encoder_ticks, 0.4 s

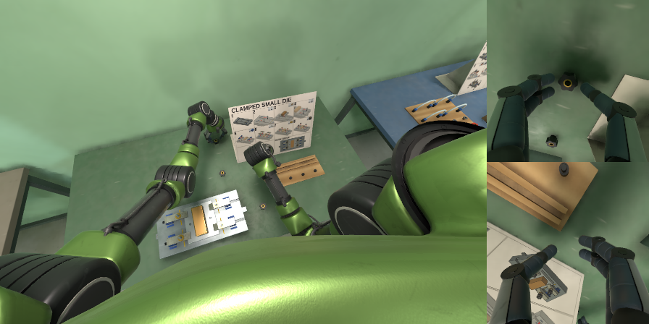R joints -16 -12 118 -36 -87 -119, 417 -194 70, 0 0 -100, -64 76 0, 32, tips 0 -25 145, 12 24 146, -12 24 146. L joints -18 36 50 30 -73 109, 649 -4 39, -2 13 -99, 12 -98 -14, 39, tips 0 28 145, 12 -28 146, -12 -28 146. Torso joints 731. Base. Camera 94 -16 855, 42 -11 -90, -25 -97 0
1871,1913,3386,1641,1058,699,32,0,-25,145,12,24,146,-12,24,146,1840,2462,2612,2393,1214,3291,39,0,28,145,12,-28,146,-12,-28,146,731,0,0,2048

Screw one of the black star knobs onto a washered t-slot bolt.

1871,1912,3386,1642,1058,699,32,0,-25,145,12,25,147,-12,24,146,1841,2477,2548,2401,1252,3263,36,0,27,146,12,-26,146,-12,-26,146,731,0,0,2048
